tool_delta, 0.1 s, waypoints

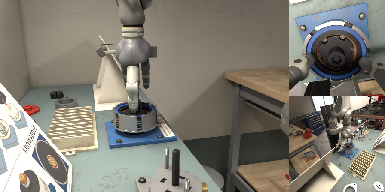R -32 223 718, 0 100 0, 3 0 100, 77, tips 0 -51 176, 30 122 159, 0 49 178, -30 122 160. Base. Camera 332, 0 29 96, 100 2 0

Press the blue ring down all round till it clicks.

R500499501500500588499t500500500i500503497m500499500r500504496 B501500500
